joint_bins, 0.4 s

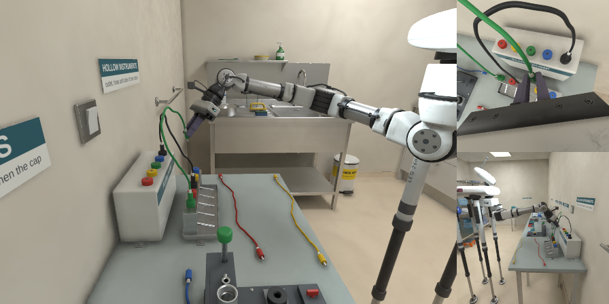R joints 70 96 -80 71 -69 64 -29, 880 -275 1093, 58 31 -75, 47 -88 0, 14. Torso joints 669. Base. Camera 805 550 1325, -7 -94 -35, -100 7 1

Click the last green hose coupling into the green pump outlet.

99 116 128 104 120 98 130 1 128 128 128 128
